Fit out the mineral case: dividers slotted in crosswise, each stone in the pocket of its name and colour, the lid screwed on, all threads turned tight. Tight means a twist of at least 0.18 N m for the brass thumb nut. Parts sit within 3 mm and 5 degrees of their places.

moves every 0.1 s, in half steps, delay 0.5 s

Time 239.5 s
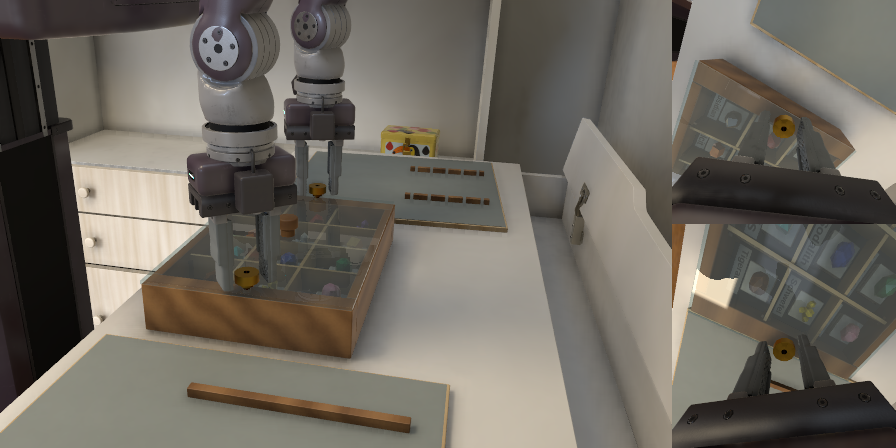C522 R476572393501600500580499561035e475445394 L494572466499600500594501535035e497445464

R497498501500390500500 L499500502500388500500
R499498502500388500500 L499498502500388500500
R499498502498390499500e488500505 L499498502501390498500
R497498501498390499500 L497498501501390498500
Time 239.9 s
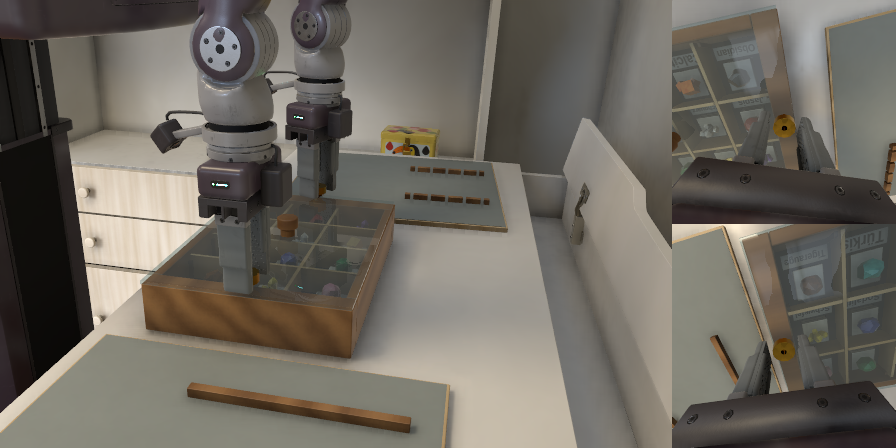C522 R476572394501600500507499600035e474445394 L494572466499600500536500593035e496445464

R499498502498388499500 L497498501500388500500e508502494
R497498501498390499500 L497498501500390500500
R499498502500392500500 L499500502500390500500
R497500501500390500500 L500500500500388500500
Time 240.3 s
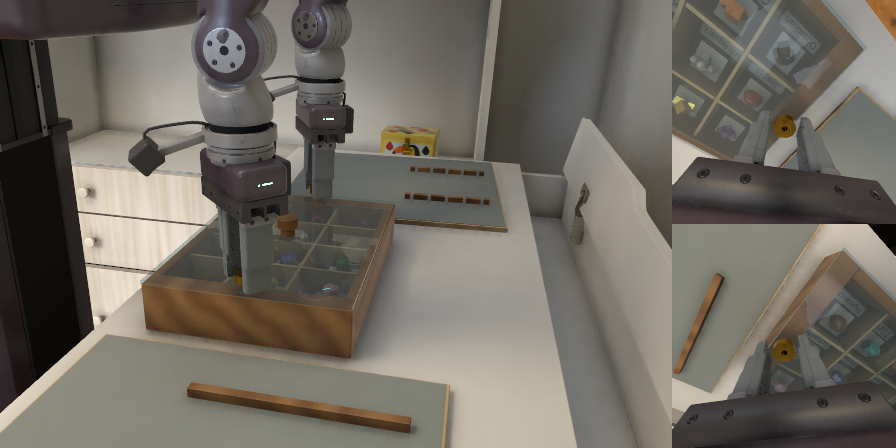C522 R476572394501600501430500571035e472445394 L494572466500600500454500589035e496445464

R497500501500390500500 L500498500500388500500
R497498501499390497477 L497498501501390498477
R497498501499418497500 L497498501501418498500
R499498502500466500500 L500498500500464500500
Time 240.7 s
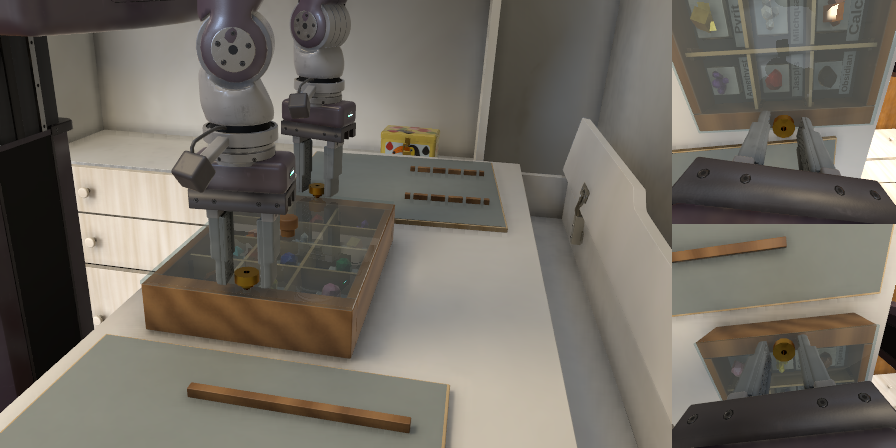C522 R476572394500600501400500495035e469445396 L494572466499600500403499525035e497445464

hold
hold
R499498502500530500500 L497500501500530500500
R499498502500576500500 L497500501500576500500
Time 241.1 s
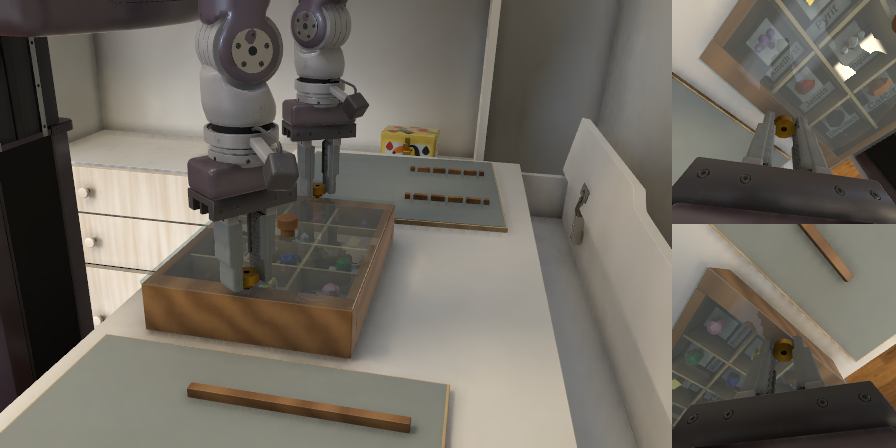C522 R476572393500600500432500427024e468446396 L494572466500600500413500451024e497445464

R499498502500604500500 L497500501500602500500
R499498502500610500500 L499500502498610499500
R500498500500610500500 L499500502497612501500
R500498500500610500500 L499500502500612500500
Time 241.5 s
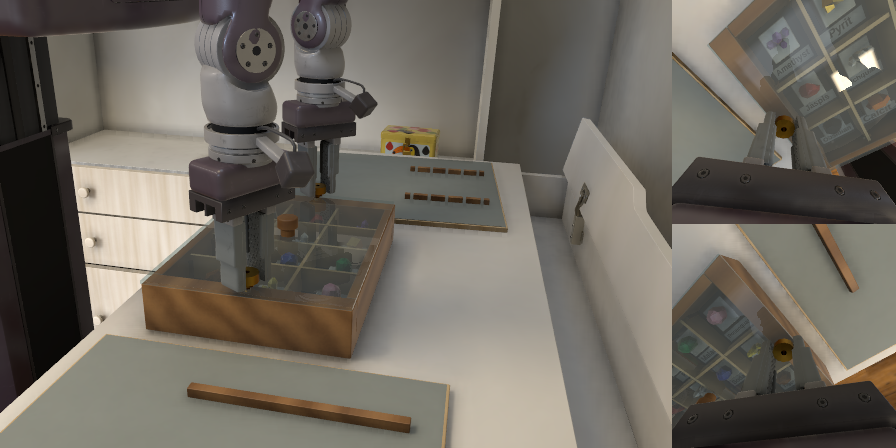C522 R476572393499600501428500431024e469446396 L494572466500600500410500456023e497445464

R498498499500610500500 L499500502500612500500
R498498499500610500500 L499500502499610502500
R498498499502610501500 L499500502500610500500
R498498499502610501500 L500500500500610500500
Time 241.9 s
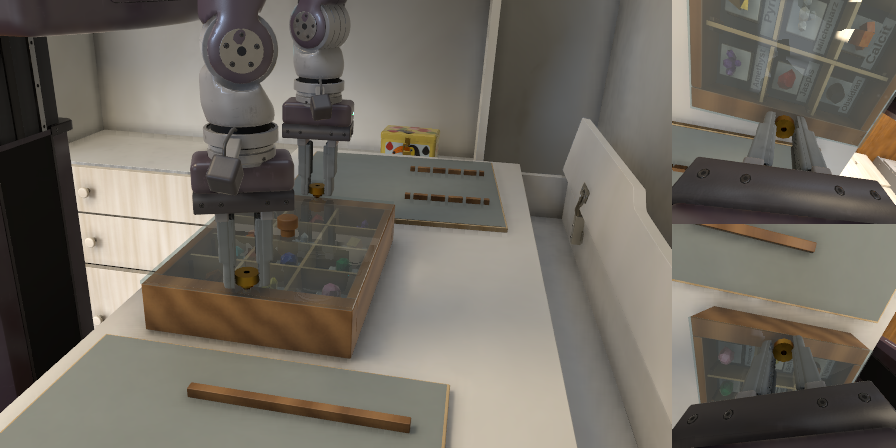C522 R476572394500600501400500505024e469445396 L494572466500600500406500534023e497445464

R498498499500610500500 L500500500500610500500
R498498499500610500500 L500500500500612500500
R498498499502610501500 L500500500500612500500
R498498499502612501500 L500500500499612502500
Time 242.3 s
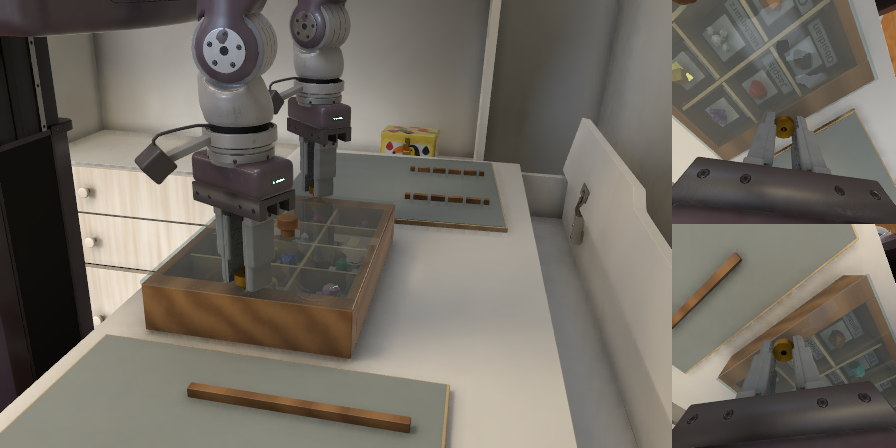C522 R476572394501600501438500579024e472445395 L493572466500600500464500593023e497445464

R498498499502612501500 L500500500499612502500
R498498499500610500500 L500500500497612501500
R498498499500610500500 L500500500498610499500
R497498501501610498500 L500500500498612499500
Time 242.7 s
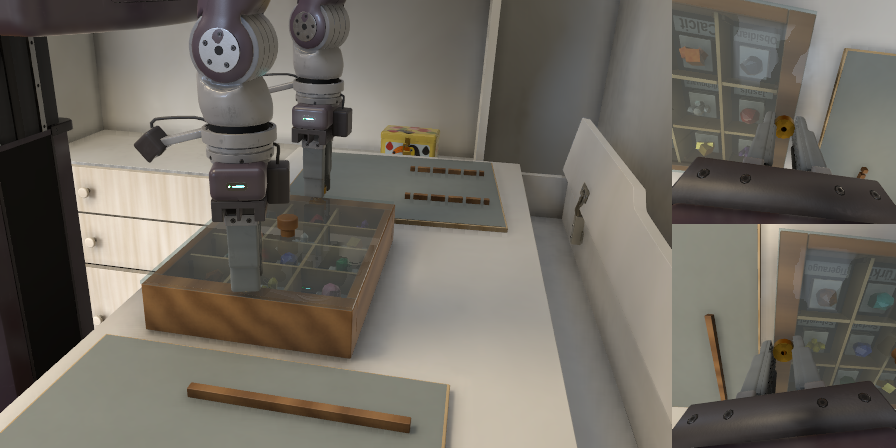C522 R476572394501600500517500599024e474445394 L493572466500600500545500589023e496445464

R497498501501610498500 L500500500500612500500
R497498501500610500500 L498500499500612500500
R498498499500610500500 L498500499497610501500
R498498499501612498500 L498500499499610502500
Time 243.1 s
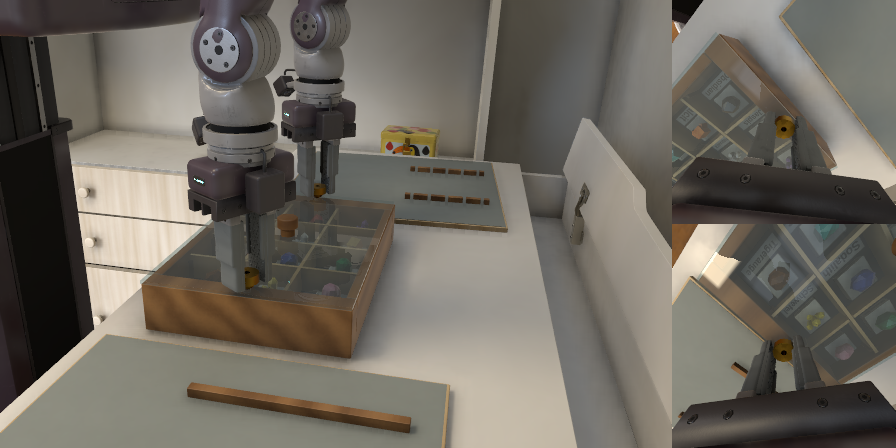C522 R476572394501600500585500552024e475445395 L494572466500600500597500525023e496445464

R498498499501610498500 L498500499500612500500
R500498500501610498500 L498500499500612500500
R500498500500612500500 L498500499499610502500
R500498500500610500500 L498500499499610502500
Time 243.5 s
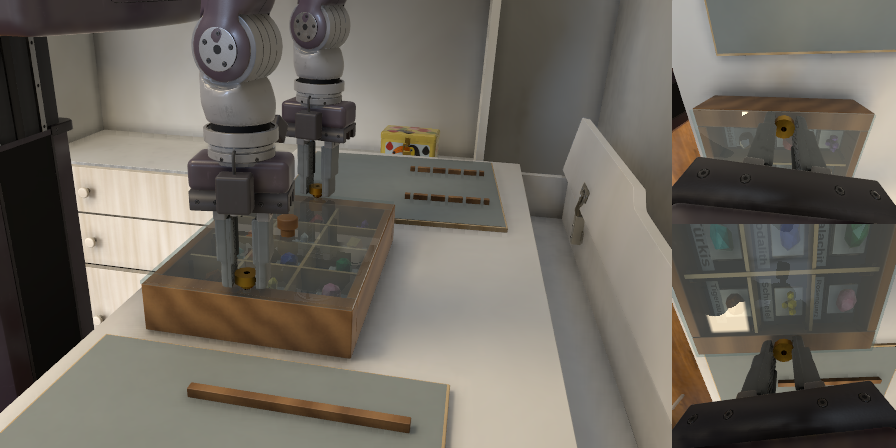C522 R476572394500600499596500471023e473445395 L494572466500600500583500444023e496445464

R500498500501580498500 L498500499500582500500
R500498500501536498500 L498500499498536499500
hold
L497500501500502500500
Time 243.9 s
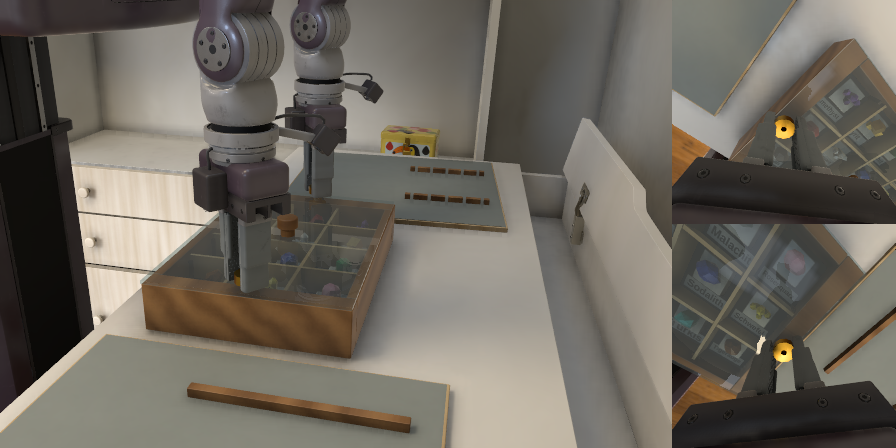C522 R476572394499600499541500409023e470446396 L494572466500600500514501401023e496445464

Re514498494
hold
R500498500500498500512 L498500499500500500512
hold
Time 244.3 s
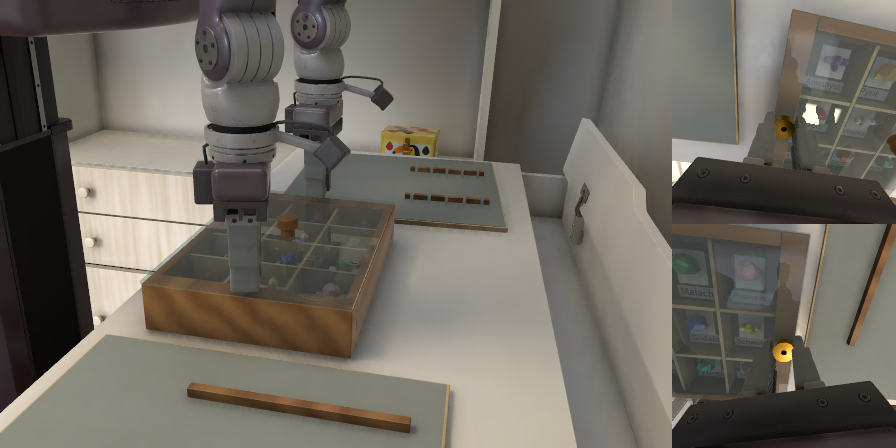C522 R476572394499600500505500400023e469446397 L494572466500600500477500403023e496445464

hold
hold
L499498502500498500500
R497500501500470500500 L499498502500470500500
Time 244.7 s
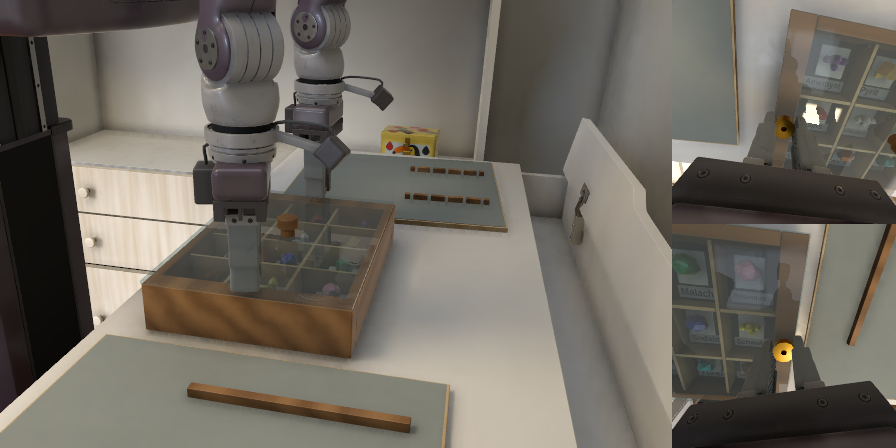C522 R476572394499600500505500400028e469446397 L494572466500600501476500403035e496445464

R497500501500426500500 L499498502500426500500
R499498502500398500500 L497498501500398500500
R499498502500390500500 L497500501500390500500
R499498502501390498500 L497500501500388500500
R499498502501390498500 L497498501500388500500
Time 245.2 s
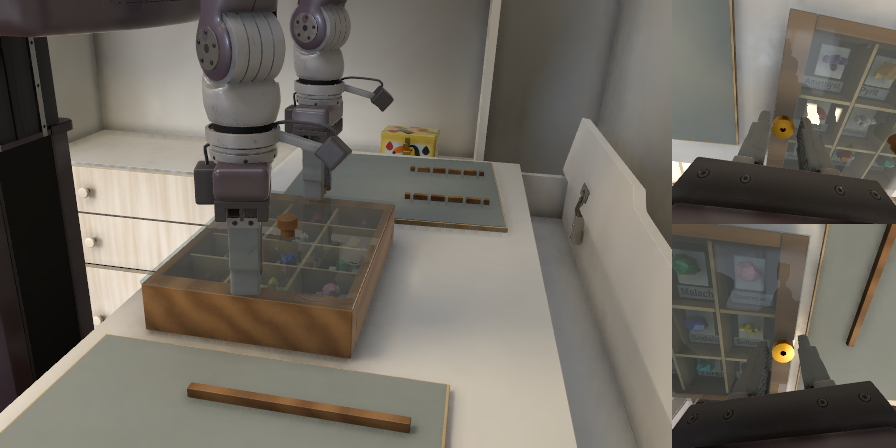C522 R476572394499600500509500400035e469446396 L494572466500600501480501402035e496445464

R497498501498390499500 L497498501501390498500
R497498501498392499500 L497500501503390499500
R499498502498390499500 L499498502500388500500
R499500502498390499500 L499498502500390500500
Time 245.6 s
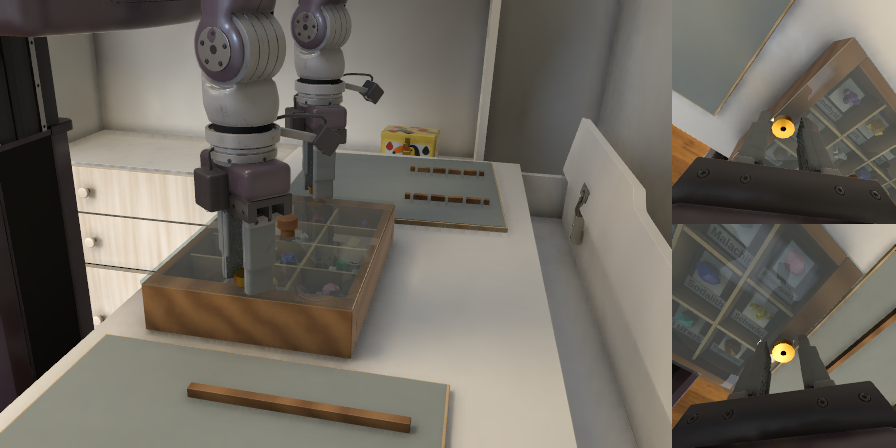C522 R476572394500600500576500435035e469446396 L494573466499600500553501415035e496445465

R499500502498392499500 L500500500500390500500
R497498501498392499500 L498500499500390500500
R497498501500390500500 L497498501500388500500
R499498502500390500500 L497498501500388500500
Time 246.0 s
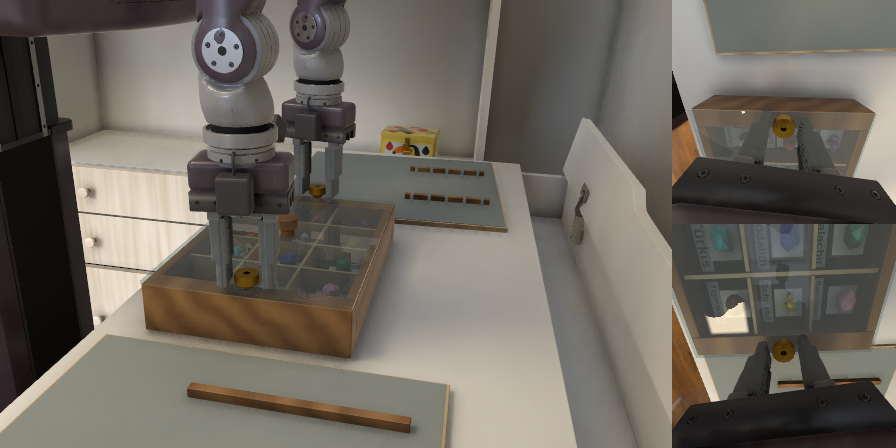C522 R476572394501600500599499513035e466446397 L494573466500600501599500483035e495445465

R499498502498390499500 L499498502500388500500
R499498502498390499500 L499498502500390500500
R497498501498390499500 L497498501500390500500
R497498501500390500500 L497498501500390500500
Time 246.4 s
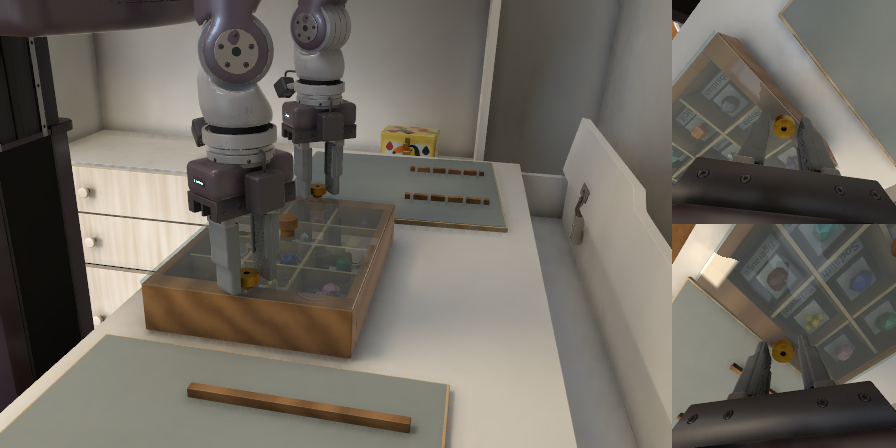C522 R476572394502600500556499583035e466446397 L494573466500600500578500562035e495445465

R499498502500390500500e516500495 L499498502500388500500
R497500503498392499500 L500500500500388500500
R497500503499390497500 L500500500501390498500
R497498501499390497500 L497498501501390498500
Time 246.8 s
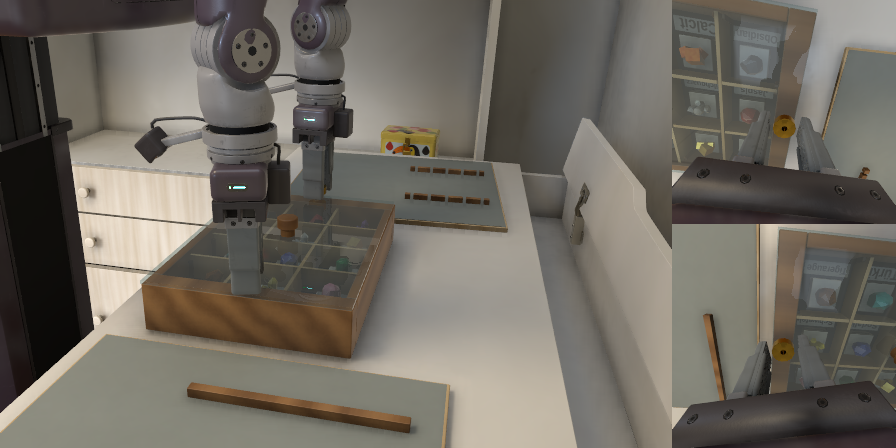C522 R476572394501600501475500597035e467446397 L494572466499600500505500600035e495445465

R497498501498390499500 L497498501500390500500
R497498501498390499500 L497500501500390500500
R499498502500392500500 L499498502500388500500
R499498502500392500477 L499498502500388500477
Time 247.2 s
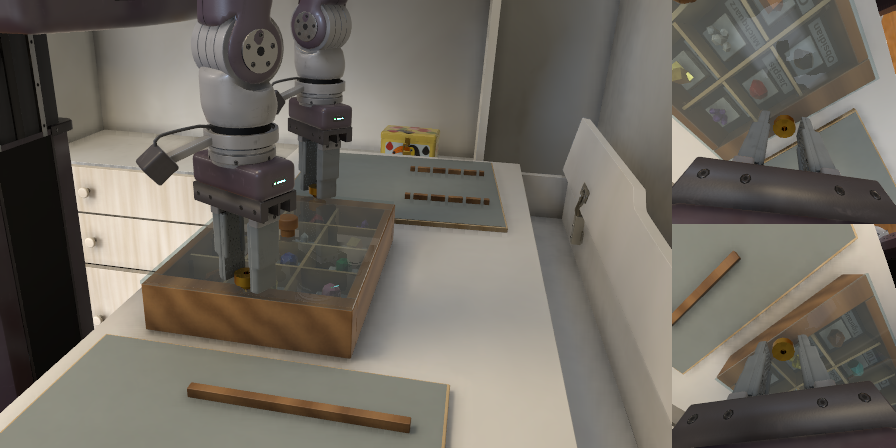C522 R476572394501600501411500546035e467446396 L494573466499600500428500570035e495445465

R497498501500420500500 L499498502500420500500
R499498502501464498500 L498500499501464498500
Le509500492
hold
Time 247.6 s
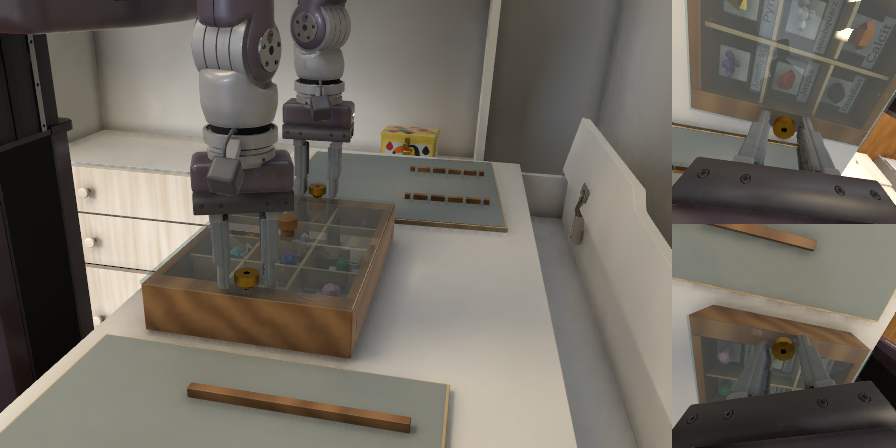C522 R476572394500600501407500463035e468446396 L494573466499600500400500493035e495445465

R501498503500532500500 L498498499499530502500
R501498503500578500500 L498500499499576502500
R502498501500606500500 L498500499498606499500
R502498501500614500500 L497500501498614499500
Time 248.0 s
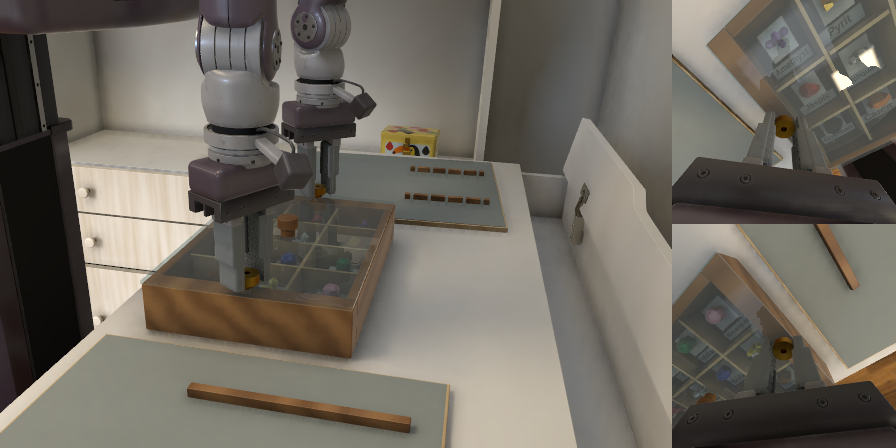C522 R476572394499600501434500425024e468446396 L494572466500600500415500447024e495445465

R500498500500612500500 L499500502499612502500
R500498500500612500500 L499500502500610500500
R498498499500612500500 L500500500500610500500
R498498499500612500500 L500500500500612500500
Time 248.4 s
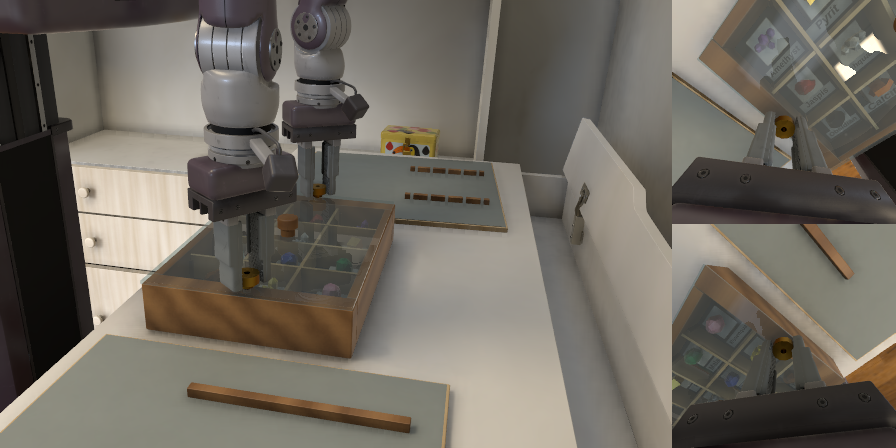C522 R476572394500600501411500453024e468446396 L494572466500600501402500481024e495445465

R498498499502614501500e508500496 L500500500500612500500e499502502
R496498501502612501500 L500500500499610502500
R496498501502612501500 L500500500499612502500
R496498501502612501500 L500500500498612499500
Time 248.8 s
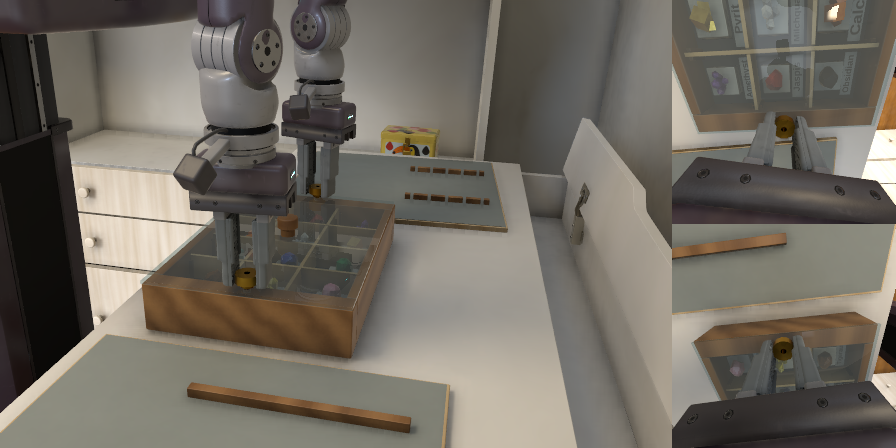C522 R476572394501600501407500536023e468446396 L494572466500600500421499561023e495445465

R495498503502610501500 L500500500498610499500
R495498503502610501500 L500500500498610499500
R495500503502610501500 L500500500497612501500
R495500503502608501500 L498500499497610501500
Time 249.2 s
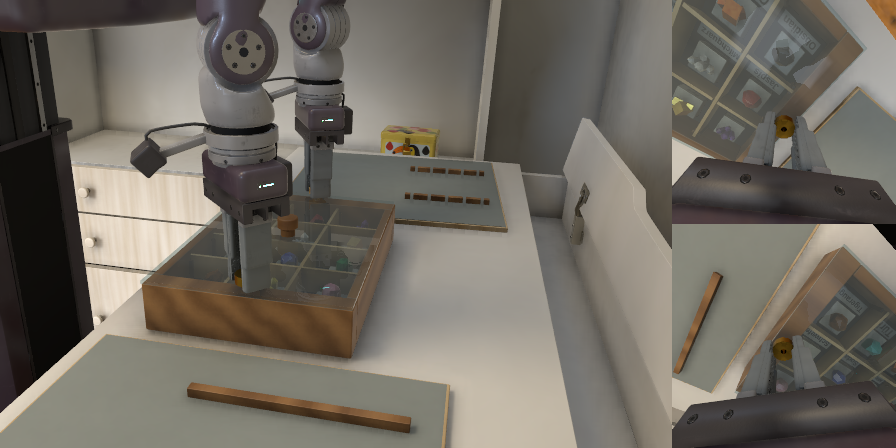C522 R477572394502600500465500594023e467446396 L494573466499600501494499600023e495445465

R494500504502610501500 L498500499497610501500
R496500505502612501500 L498500499499612502500
R496500505503610499500 L498500499500612500500
R498500506503610499500 L498500499497612501500
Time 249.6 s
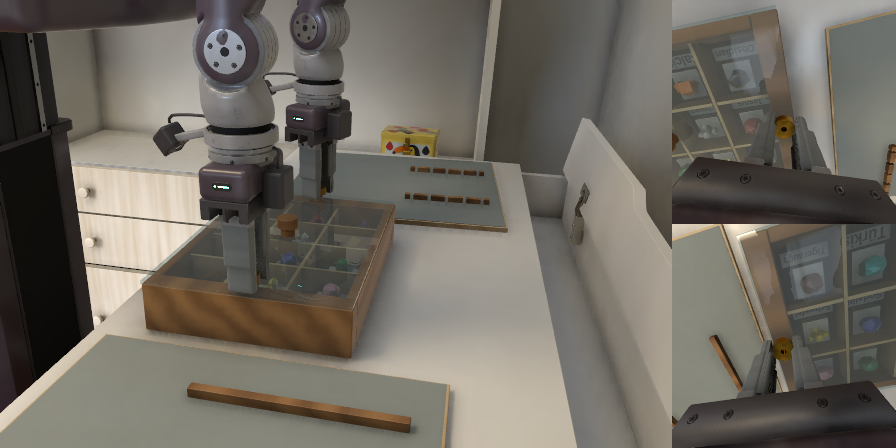C522 R477572393502600500548500588023e468446397 L494573466500600501571500570023e495446465

R498500506503610499500 L498500499497612501500
R500500506503610499500 L498500499497610501500
R500500506503610499500 L498500499499610502500
R501500504503608499500 L498500499500612500500
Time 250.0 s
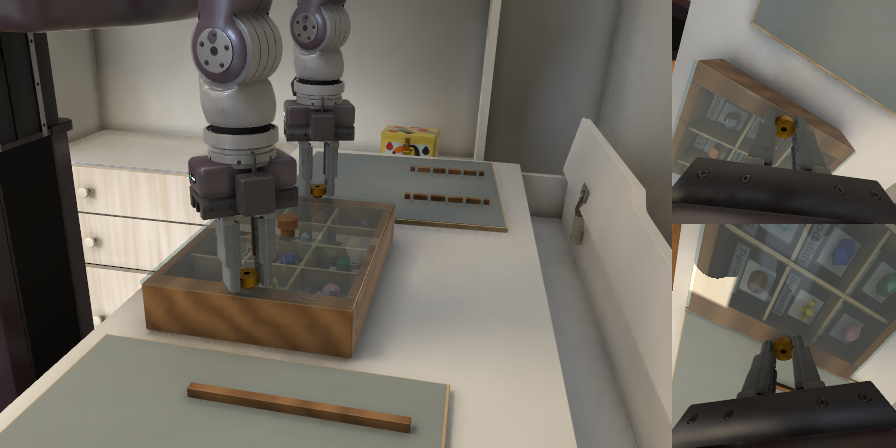C522 R476572393501600499597500522023e469446396 L494573466500600501600500494023e494445466

R501500504503610499500 L498500499497612501500
R501500504503610499500 L498500499497610501500
R501500503503582499500 L498500499498582499500
R501500503501536498500 L498500499498536499500
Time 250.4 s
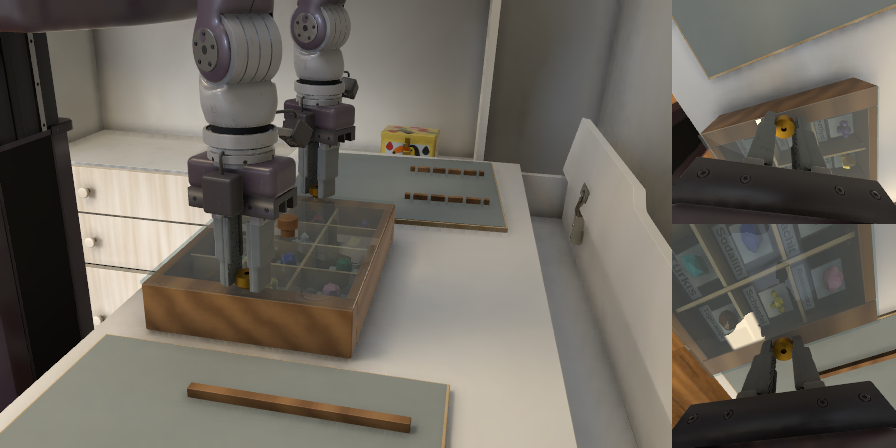C522 R476572393500600499581499442023e468446397 L494573466500600501562501421023e494446466

hold
hold
R502500501500498500512 L498500499500500500512
hold
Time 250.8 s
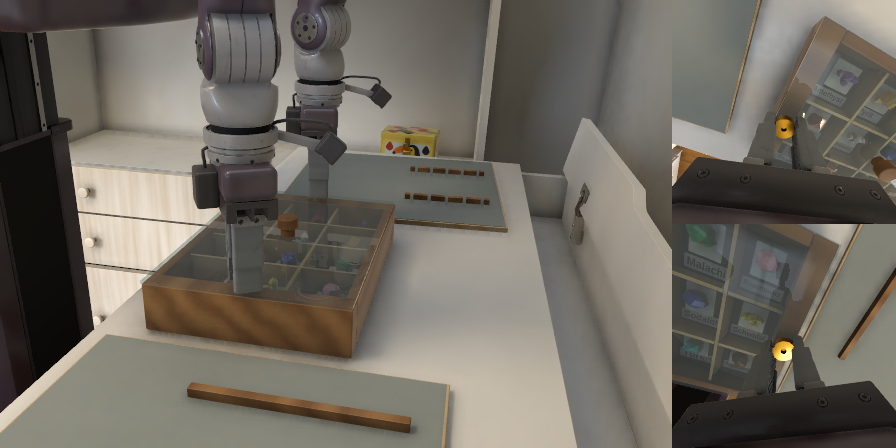C522 R476572394500600500514500401023e468446397 L494573466500600501485500401023e493446466

hold
R499498502
R497496501501488498500 L499498504498488499500
R497498501501448498500 L499498502500448500500
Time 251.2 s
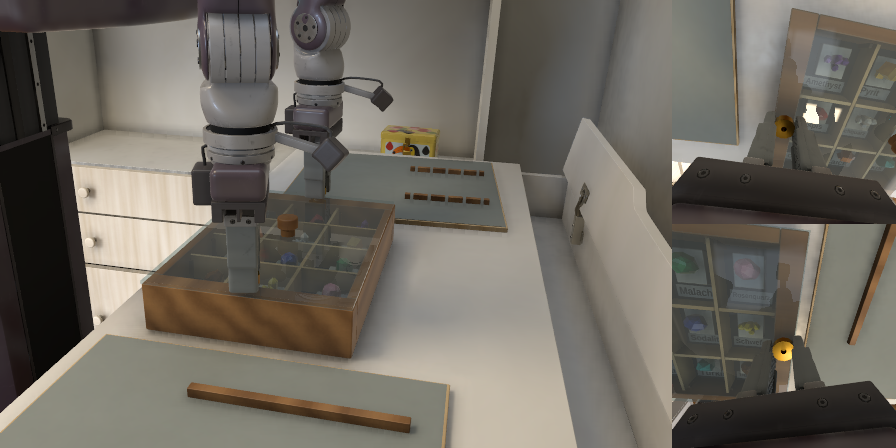C522 R476572394500600500505500400023e468446397 L494573466500600501476500403028e493446466

R499498502500408500500 L497498501500410500500
R499498502500392500500 L498500499500392500500
R499500502498390499500 L500500500500390500500
R497500501498390499500 L499498502500390500500
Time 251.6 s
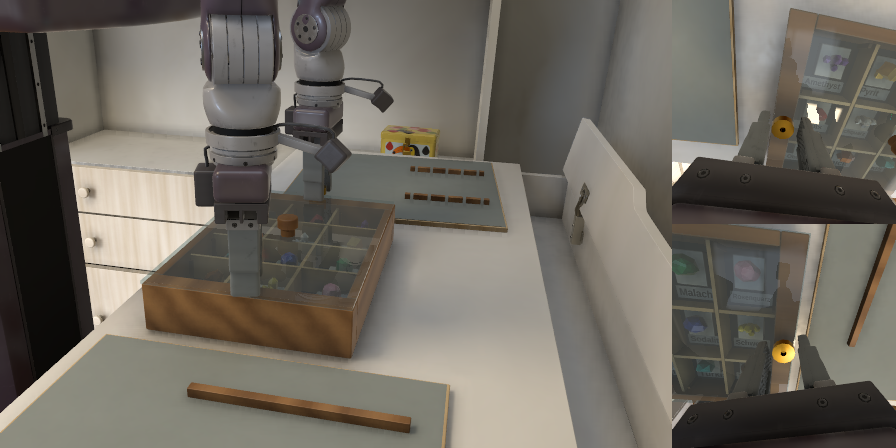C522 R476572394500600500507500400035e468446397 L494573466500600500478500403035e493446467

R497498501500390500500 L499498502500388500500
R500498500500390500500 L499498502502388501500
R500498500498390499500 L497498501502390501500
R499498502498390499500 L497500501501390498500
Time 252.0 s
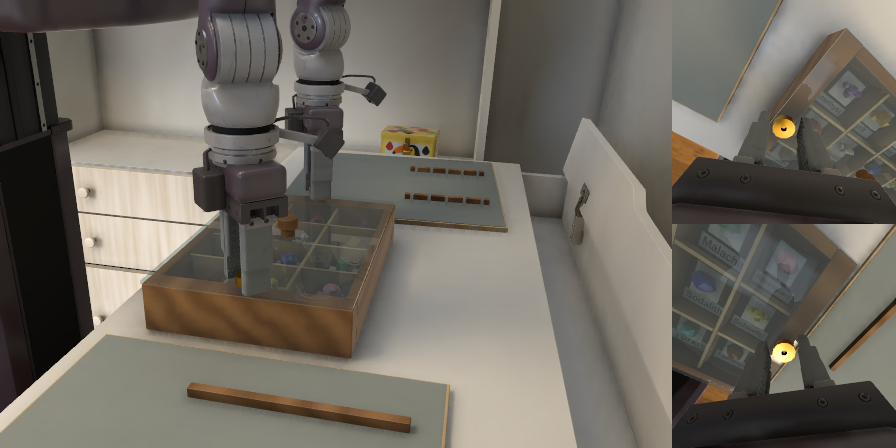C522 R476572394500600500568500427035e467446397 L494573466499600500543500410035e493446467

R499498502500392500500 L499500502501390498500
R499498502500392500500 L497498501500388500500
R497498501501390498500e505500497 L497498501500388500500e504500499
R497500501501390498500e462508509 L499498502500390500500e506500496
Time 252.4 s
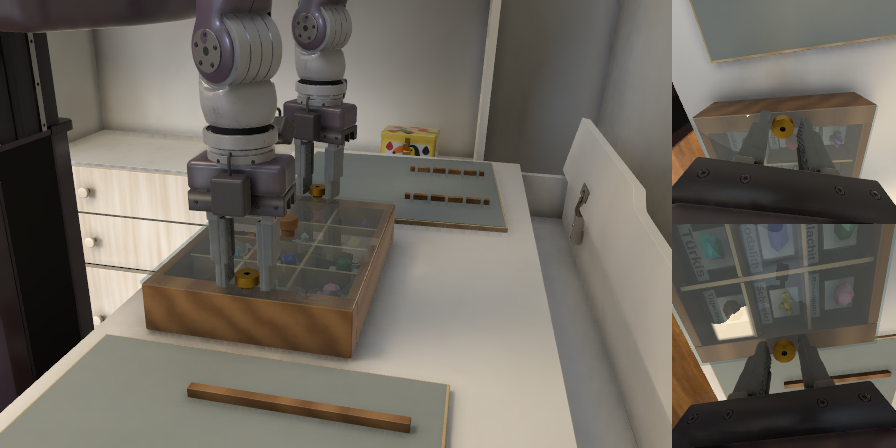C522 R476572394501600500600499503035e467446397 L494573466499600500596501473035e493446467

R498500499498390499500e465508512 L499500502500390500500
R500494500497378501500e500498500 L497498501500390500500
R500492500497362501500e509496497 L497496501500390500500
R500500500497360501500e508502496 L499500502500388500500
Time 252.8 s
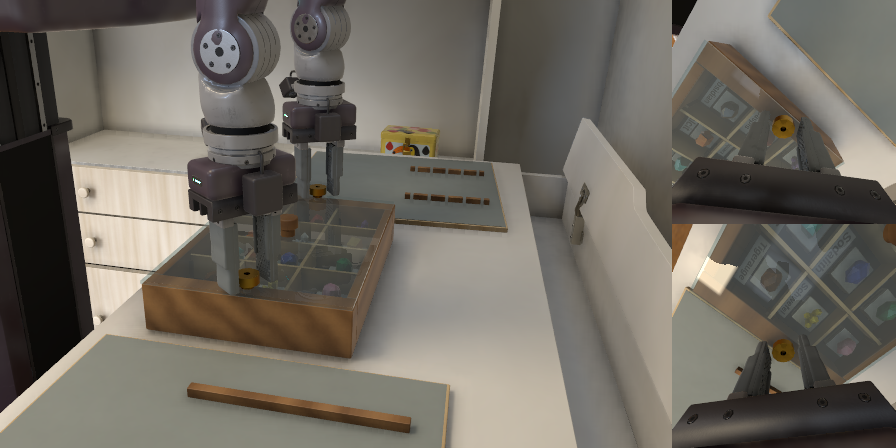C522 R476572394501600500564499576035e467446396 L494573466500600500584500554035e493446466

R500502500498378499500e505502497 L499500502500388500500
R497498501498390499500e503502499 L498498499500390500500
R497498501498390499500e502500501 L497500501501390498500
R499498502498390499500e502502501 L497500501501390498500
